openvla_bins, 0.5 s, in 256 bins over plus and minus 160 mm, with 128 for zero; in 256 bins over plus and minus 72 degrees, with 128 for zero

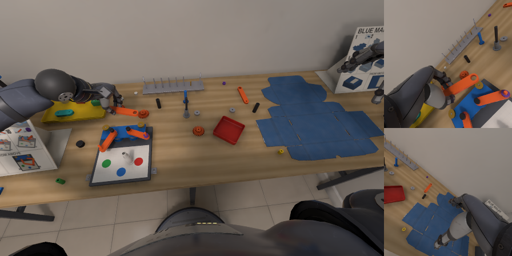R 429 -116 399, 0 56 83, -14 -82 56, 96, tips 15 -12 123, 21 106 124, 4 106 125, -13 107 122, -28 104 102. L -286 -75 582, 0 56 83, -15 82 -55, 19, tips 15 -29 124, 24 -63 126, 6 -63 125, -10 -42 56, -22 -42 51. Base. Camera 1393, 0 -56 -83

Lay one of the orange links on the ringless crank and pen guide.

128 128 128 128 128 128 255 128 128 128 128 128 128 128 128 128 128 128 128 128 128 128 103 193 90 128 134 136 12 128 128 128 128 128 128 128 128 128 128 128 128 128 128 128 128 128 128
